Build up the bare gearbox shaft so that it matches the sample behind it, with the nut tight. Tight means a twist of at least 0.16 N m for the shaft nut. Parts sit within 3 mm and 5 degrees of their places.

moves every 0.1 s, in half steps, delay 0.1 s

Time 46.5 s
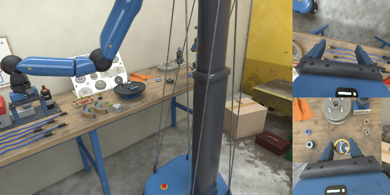C525 R589586647460582541572500569049e584559550 L372597430501600500420501439094e447546455

R511514503
hold
hold
hold
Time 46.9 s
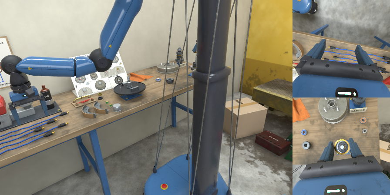C525 R591588647461582543574500568049e585559550 L372597430501600500420501439094e447546456

R500510500
R501522499
R500538497
R499550499
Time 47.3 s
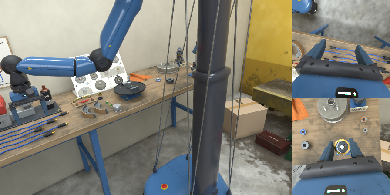C525 R591592647461582543574500568049e584559550 L372597430501600500420501439094e447546456

R500556500
R500556500
R500550500
R500542500
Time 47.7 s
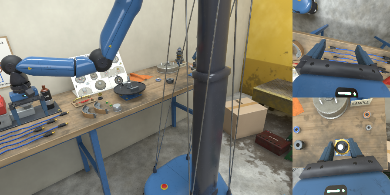C525 R591604647461582543574500568049e584559548 L372597430501600500420501439094e447546456

R501530499
R501518499
hold
R500502500
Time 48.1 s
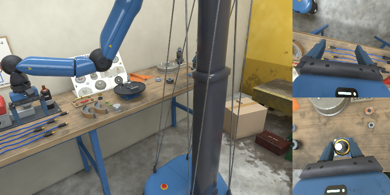C525 R591610647461582543574500568049e584559548 L372597430501600500420501439094e447546456

R500500500
hold
R500498500500500500517
hold
R500500500
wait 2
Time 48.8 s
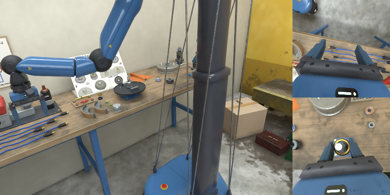C525 R591610647461582543574500568056e584559548 L372597430501600500420501439094e447546456

hold
R500496500
R501486499
R503470497
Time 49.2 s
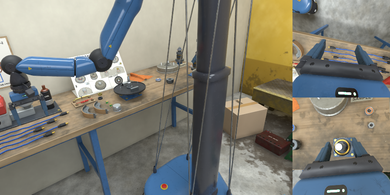C525 R591610647461582543574500568066e584559548 L372597430501600500420501439094e447546456

R506444494
R506424492500500500510
R500414489500498500500
R490416484499492499500
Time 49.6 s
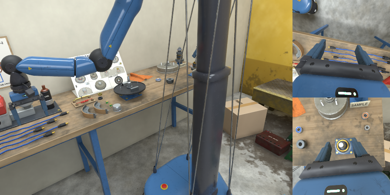C525 R592596646461582543574499568067e584559548 L372597430501600500420501439094e447546456

R469440474497482497500
R445470464496474496500
R433490459496470496500
R430498459496470496500
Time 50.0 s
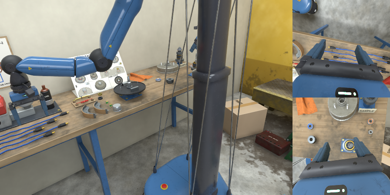C525 R583585639458584535563499578076e583560547 L372597430500600500420501439094e447546456

R430504459497470497500
R430508459497468500500
R431516461497468500500
R433530459497468500500
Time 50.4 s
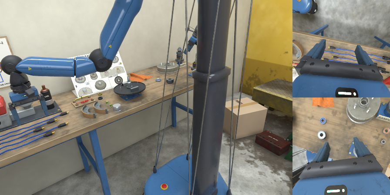C525 R568586631453585523543499590076e580560543 L372597430501600500420501439094e447546456

R433544459499468501500
R434554461500470503500
R436564462500472503500
R438572462499472504500
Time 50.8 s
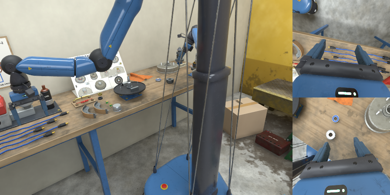C525 R553597622449585511521500598076e579560538 L372597430501600500420501439094e447546456

R443578464500474506500
R445578467500474506500
R447574468500476506500
R451566472503480506500
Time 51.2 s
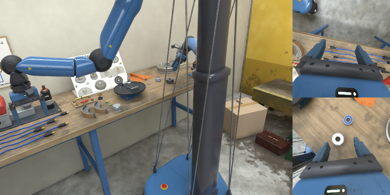C525 R539614614445584499500501600076e579560535 L372597430501600500420501439094e447546456

R464550480501484504500
R478532485500490503500
R489514494
hold
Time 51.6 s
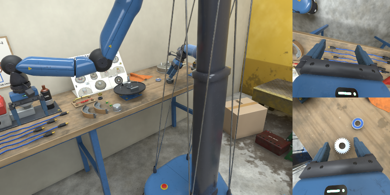C525 R532624610443582494490501599076e579560536 L372597430501600500420501439094e447546456

hold
R503510500
R500520500501498501500
R500528500
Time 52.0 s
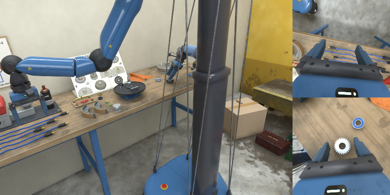C525 R532626610443582494490500599076e579560537 L372597430501600500420501439094e447546456

R501534501500500500500
R500530500
R500522500
hold
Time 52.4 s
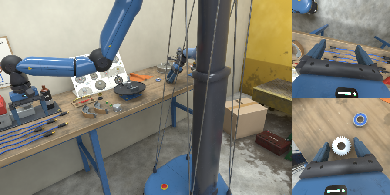C525 R532633610443582494489500599076e579560538 L372597430501600500420501439094e447546456

hold
hold
R501500499500500500460
R500500500500500500460
R500500500500500500460
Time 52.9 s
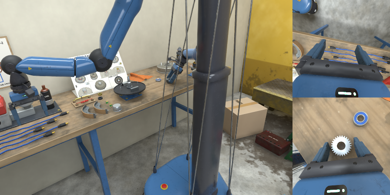C525 R532633610443582494489500599076e579560539 L372597430501600500420501439094e447546456

hold
R500500500500500500460
R500500500500500500490
R500498500500500500490
R500486500500500500490
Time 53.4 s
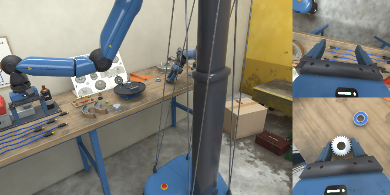C525 R532633610443582494489500599059e579560539 L372597430501600500420501439094e447546456

R501468501
R508442506500504500500
R520420512500510497500
R536414520499516496500
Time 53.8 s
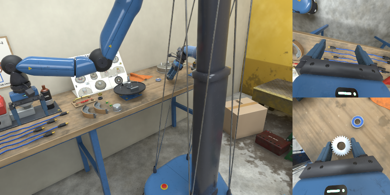C525 R533624611443582495491500600059e579560537 L372597430501600500420501439094e447546456

R550416532499522496500
R557418536499524496500
R559420538499526496500
R560422539500528497500
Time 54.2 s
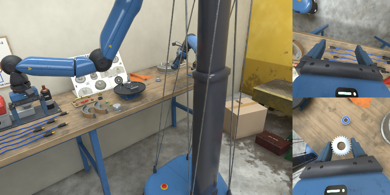C525 R545606617446584504508501600059e579560535 L372597430501600500420501439094e447546455

R562424541500528497500
R563432542500530497500
R566442542501532499500
R567454544501532499500
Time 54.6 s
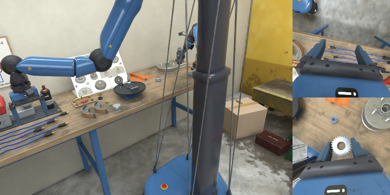C525 R558591626450585515530501595059e579560539 L372597430501600500420501439094e447546456

R567464544501530499500
R569476545503530500500
R569484542503532503500
R569488542503532503500
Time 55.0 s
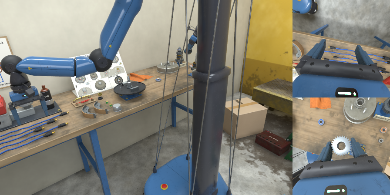C525 R573585636455585527552500586059e581560545 L372597430501600500420501439094e447546455

R567492541503530503500
R563494539504528504500
R556496535504526504500
R539506523503518503500
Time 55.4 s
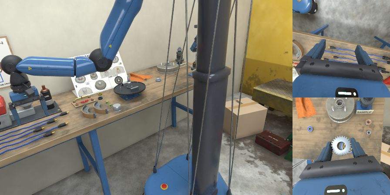C525 R588583644460583539569500572059e584559550 L372597430501600500420501439094e447546455

R520516512501510501500
R506510503
R501502499
hold
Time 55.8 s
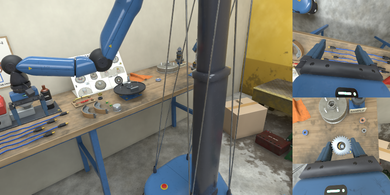C525 R592586647462582542574500567059e585559551 L372597430501600500420501439094e447546456

hold
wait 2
R499508499
R499524499
R499540499
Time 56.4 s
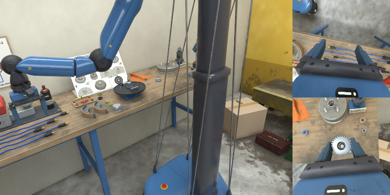C525 R592587647462582542574500567059e585559551 L372597430501600500420501439094e447546456

R500550497
R501546499
R501536499
R499528499
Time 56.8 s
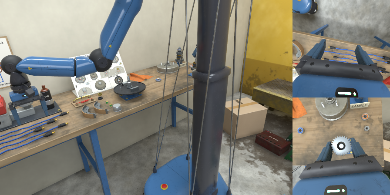C525 R591597647461582542574500567059e584559549 L372597430501600500420501439094e447546456

R499524499
R499524499
R499524499
R499520499
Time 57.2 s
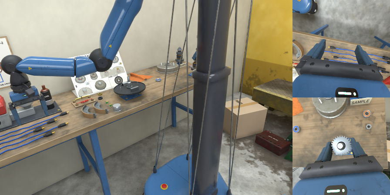C525 R591604647462582542574500567059e584559548 L372597430501600500420501439094e447546456

R499516499
hold
hold
hold
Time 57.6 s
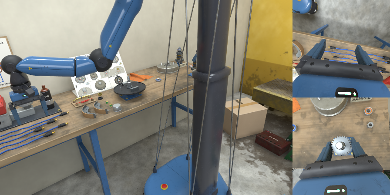C525 R591608647462582542574500567059e584559548 L372597430500600500420501439094e447546456

R499500501501500501516 L503502511501494499460
R499496501 L507504527501488499460
R499486499500500500500 L513508551503480497460
R500470497 L519512571506472494500
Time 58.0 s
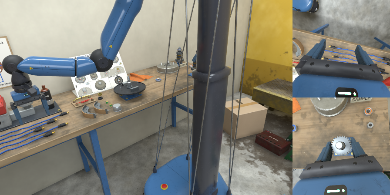C525 R591608647461582543574500567059e584559548 L373597433501600501423501436094e448547457

R504450493 L523514581506468494469
R506430492 L524512588506466494500
R502418490501500499500 L525512590507464493500
R493416487503498494500 L524512588507464493500
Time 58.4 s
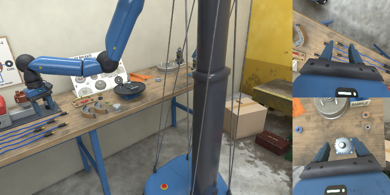C525 R592597646462582543574500567075e584559547 L378600450504600505441507420049e453550463

R471424478509496486500 L524512588506464492500
R450434471514494480500 L524514588506464492500
R440446469516492476500 L523514587506464492500
R441456471516492476500 L523514587504466490500
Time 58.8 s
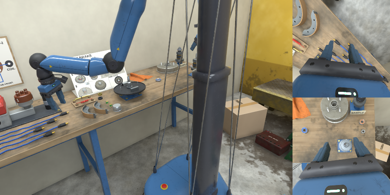C525 R586580641469582547572488569075e581560542 L384603470508599510466513407049e458553469

R455470477512494483500 L524512588504466490500
R472482485507496490500 L525512590504464490500
R487492496503498494500 L525510590504464490500
L525510590503464489500
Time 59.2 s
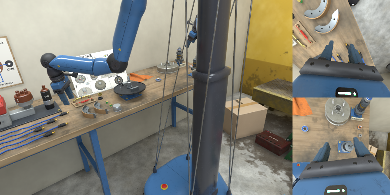C525 R576573636478582554566472570075e579560534 L389606489512598516493516402049e462554474

L525512590503466489500
L524514588503466489500
L523512587503466489500
L523510587503464489500
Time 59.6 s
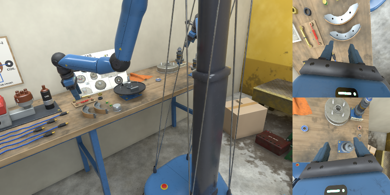C525 R575573636479582554565471570075e579560534 L395609509515597520521517404049e464555479

L524512588503464486500
L524514588502466484500
L524516588500466486500
L524518588502466487500
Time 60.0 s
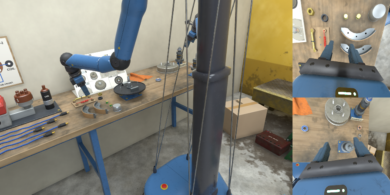C525 R575573636479582554565471570075e579560534 L400611529519595525547514413049e463554484

R500498500 L523524589503466486500
L524532588502466484500
L521538582499468484500
L519540577500472486500
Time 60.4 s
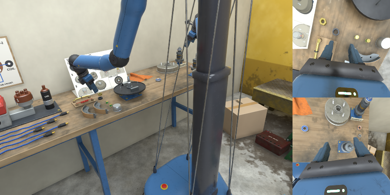C525 R575573636479582554565471570075e579560534 L406617548522593531569507428049e461552490

L515532558502478490500
L511522537500486494500
L504510516500494497500
hold
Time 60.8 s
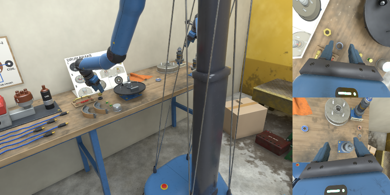C525 R575573636479582553565471570075e579560534 L410625562525591534580500441049e458549497

hold
L500500500
L500502500
L499512501
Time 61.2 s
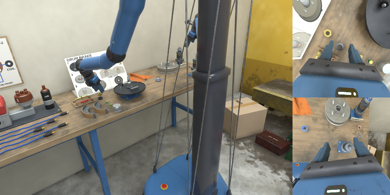C525 R575573636479582554565471570075e579560534 L410625562525591534581500441049e457549497

L499526501
L500540500
L500548500501498501500
L500542500
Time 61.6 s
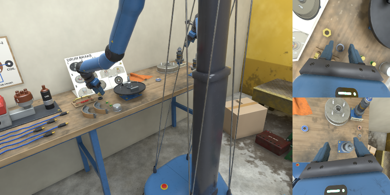C525 R575573636479582554565471570075e579560534 L410630562525591534581500441049e455547499

L499528499
L499512499
L500502500
hold
